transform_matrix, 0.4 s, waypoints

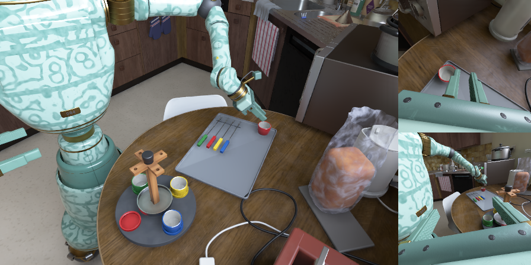R 376 -107 263, -22 97 -7, 97 22 11, 110. L 429 595 116, 43 59 -68, 81 -59 0, 20. Base. Camera 938 8 648, -65 41 -64, 52 85 1
right matrix: -0.126 0.968 -0.216 0.376 0.044 0.223 0.974 -0.107 0.991 0.113 -0.070 0.263; gripper: 0.110
left matrix: 0.402 0.806 0.435 0.429 0.553 -0.592 0.586 0.595 0.730 0.004 -0.683 0.116; gripper: 0.020
base: 0.000 0.000 0.000

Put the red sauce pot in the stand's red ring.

right matrix: -0.126 0.968 -0.217 0.376 0.043 0.224 0.974 -0.107 0.991 0.113 -0.070 0.262
left matrix: 0.306 0.892 0.332 0.430 0.608 -0.452 0.653 0.624 0.732 0.002 -0.681 0.086
